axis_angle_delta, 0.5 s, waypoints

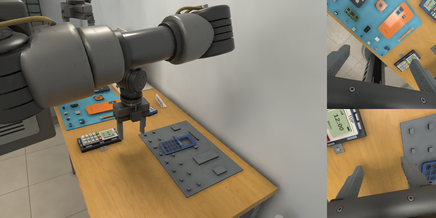R 385 -79 919, 1 4 -100, 98 -19 0, 68. L 381 264 1173, 0 0 -100, 39 -92 0, 110. Base. Camera 48 -606 1384, 58 64 -51, 76 -65 5

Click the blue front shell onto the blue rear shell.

right position: 8.1 -5.8 -0.5; rotation: 0.05 0.04 -1.00 50.5
left position: 0.0 0.0 0.0
base: 0.0 0.0 0.0
